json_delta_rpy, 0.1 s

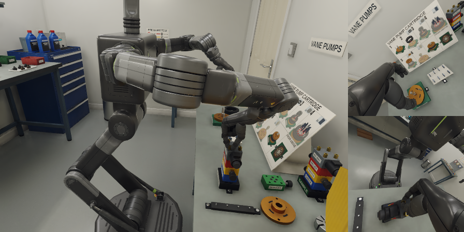R 390 -270 169, 0 0 -100, -77 64 -1, 0, tips 15 37 124, 17 56 126, 7 45 63, -10 43 56, -22 42 51. L 413 190 247, 0 0 -100, -100 2 0, 72, tips 15 -3 125, 23 -90 126, 6 -91 126, -10 -40 66, -22 -39 59. Base. Camera 245 -865 530, -7 91 -41, 99 9 4

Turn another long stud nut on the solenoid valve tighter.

{"right": {"position": {"x": 0.4, "y": 0.0, "z": 0.0}, "rotation": {"roll": -0.2, "pitch": 0.0, "yaw": 0.6}}}
